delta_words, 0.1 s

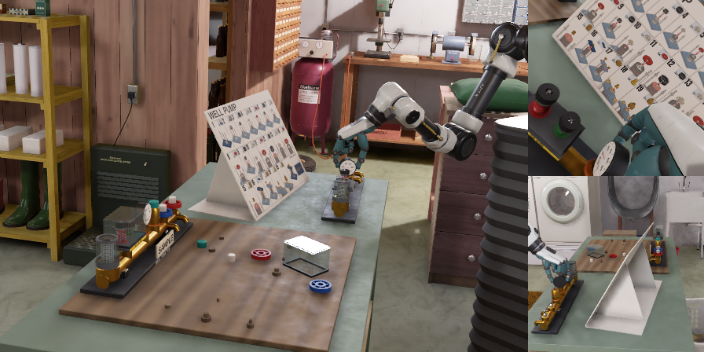R 261 494 1851, -2 100 1, -100 -2 4, 25, tips 15 20 124, 15 76 125, 7 45 63, -10 42 56, -22 42 51. Base. Camera 1482, 1 28 96, 100 -4 0

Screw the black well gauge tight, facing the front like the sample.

R down 1 away 1 tipaway 1 cw 28 tipleft 1 close 15t504531490i504467490m500500500r500500500l501499501 B500500500
